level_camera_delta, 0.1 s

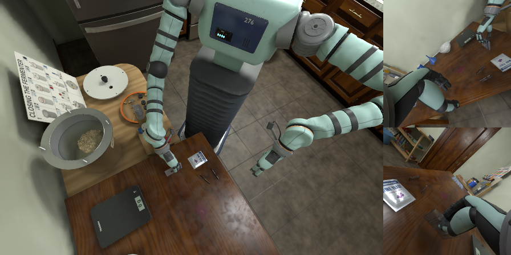R -20 802 183, 12 98 -17, 54 -21 -82, 4, tips 13 29 104, 17 45 105, 3 45 106. L 300 646 159, 0 100 0, 66 0 75, 32, tips 13 -17 104, 17 -61 105, 3 -62 105. Base. Camera 868, 7 90 44, 100 -7 0

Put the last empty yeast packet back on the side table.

R500510499500500500496t501512496i500490496m500495498 L500500500500500500501t500500499i500500500m500500500 B500500500
